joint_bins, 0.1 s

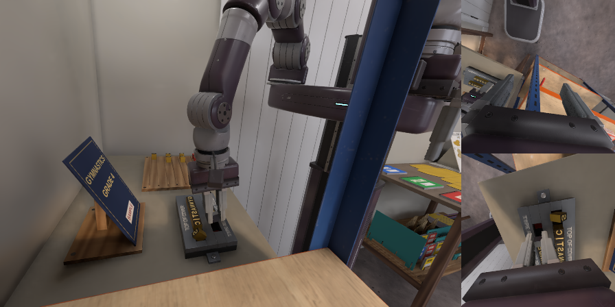R joints -23 58 31 66 9 31 123, 440 -9 900, -13 3 -99, 94 -30 -13, 17. L joints 5 4 20 142 0 14 -5, 269 209 1111, 0 0 -100, 0 100 0, 94. Torso joints 877. Base. Camera 672 307 1166, -60 -74 -30, -79 60 11

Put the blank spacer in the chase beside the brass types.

128 128 128 127 128 129 128 27 128 128 128 128 128 128 128 255 128 128 128 128
